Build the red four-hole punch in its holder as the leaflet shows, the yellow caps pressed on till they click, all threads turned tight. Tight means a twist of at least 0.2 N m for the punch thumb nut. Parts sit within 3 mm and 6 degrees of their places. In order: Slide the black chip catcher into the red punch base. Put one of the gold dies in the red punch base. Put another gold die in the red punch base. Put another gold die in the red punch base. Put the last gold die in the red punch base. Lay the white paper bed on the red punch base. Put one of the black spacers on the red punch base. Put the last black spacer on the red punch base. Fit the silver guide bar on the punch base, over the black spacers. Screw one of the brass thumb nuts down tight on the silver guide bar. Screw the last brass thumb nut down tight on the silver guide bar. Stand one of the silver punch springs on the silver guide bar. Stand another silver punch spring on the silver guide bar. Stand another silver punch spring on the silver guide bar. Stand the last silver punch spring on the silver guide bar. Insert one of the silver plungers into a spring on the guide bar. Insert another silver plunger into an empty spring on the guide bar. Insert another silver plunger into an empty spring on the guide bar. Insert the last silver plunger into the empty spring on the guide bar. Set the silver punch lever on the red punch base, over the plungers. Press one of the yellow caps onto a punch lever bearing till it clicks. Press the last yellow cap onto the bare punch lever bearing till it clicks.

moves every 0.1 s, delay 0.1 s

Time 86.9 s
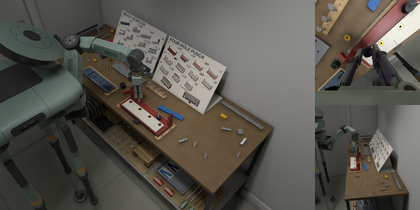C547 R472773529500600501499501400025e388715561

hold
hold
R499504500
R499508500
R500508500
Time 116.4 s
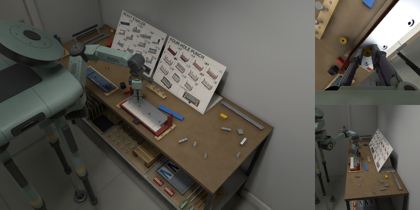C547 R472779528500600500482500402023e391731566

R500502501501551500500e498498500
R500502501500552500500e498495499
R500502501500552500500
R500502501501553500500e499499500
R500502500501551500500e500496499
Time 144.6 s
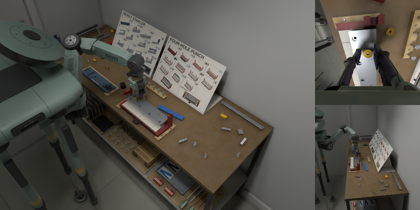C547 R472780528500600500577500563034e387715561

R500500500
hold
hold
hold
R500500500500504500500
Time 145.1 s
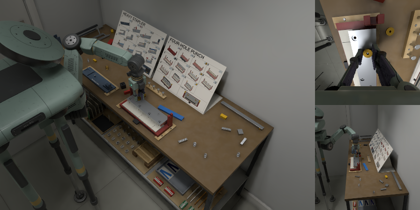C547 R472780528500600500577500563023e388715561

R500500500500522500500
R500500500500541500500
R500500500500549500500
R499500500500551500500e503521506
R499500500500551500500
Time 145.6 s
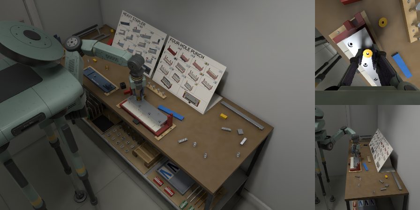C547 R472780528500600500599500516023e388720563

R499500500500551501500
R499500500500552501500
R499500500500552501500e504520505
R498500500500552500500
R498500500500551500500e499502500
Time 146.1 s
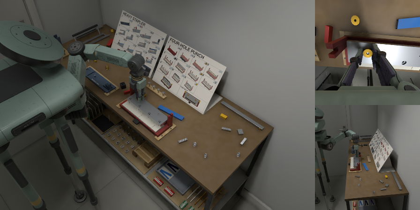C547 R472780528500600500569500427023e390731565

R498500500500551501500
R498500500500550501500
R498500501501551501500e500496499
R498500501501552501500e498493499
R498500501501552501500
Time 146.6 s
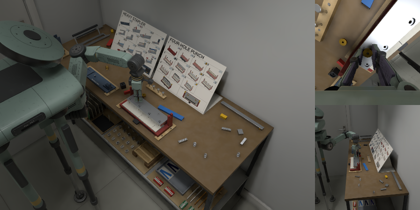C547 R472780528501600500479500402023e391733566

R498500501501552501500e500496499
R498500501501552501500e499493499
R498500501501551501500
R498500501501552501500e499498500
R499500502501552501500e500495499
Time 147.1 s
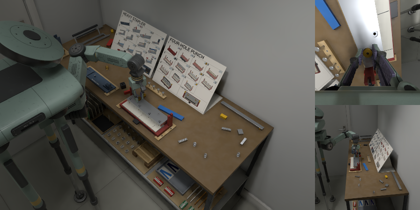C547 R472780528501600500407501462024e391734566

R499500502501553501500
R499500500501553501500e500497500
R498500501501553501500e500495499
R499500501500549501500
R500500502500530500500
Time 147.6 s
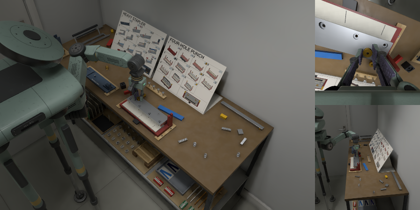C547 R472780528500600500417500556023e391733566

R499500501500511500500
hold
hold
R498500501501521501500e497486498
R498500501501543501500
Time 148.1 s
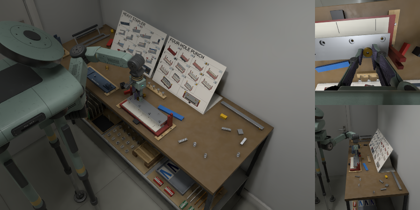C547 R472780528501600500436501577023e391735566

R498500501501551501500
R499500501500548500500
R500500501500531500500
R500500501501511500500
hold
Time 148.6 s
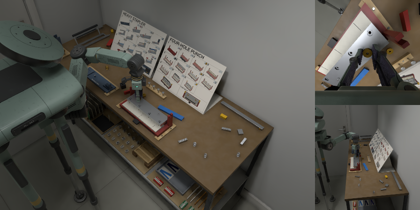C547 R472780528501600500506500600024e392738567

hold
R500500501500500501511
hold
R499500501500499500500
hold
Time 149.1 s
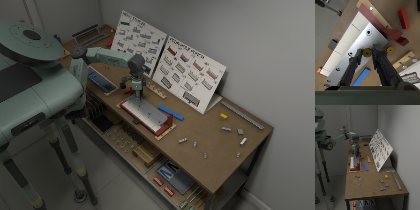C547 R472780528500600500509500600030e392737567

R500493500
R501480500
R501474501500495500505e500475496
R500479502500488500500e494466493
R501487503500483500500e493470493
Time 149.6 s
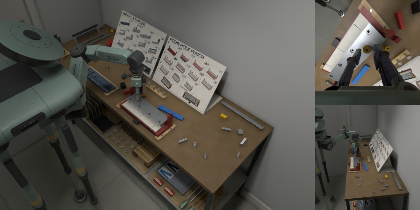C547 R472774529500600500505500600035e392732566

R502493504500481500500e495481495
R501496504500481500500
R501496504500481500500
R501496505500481500500
R501497504500482500500
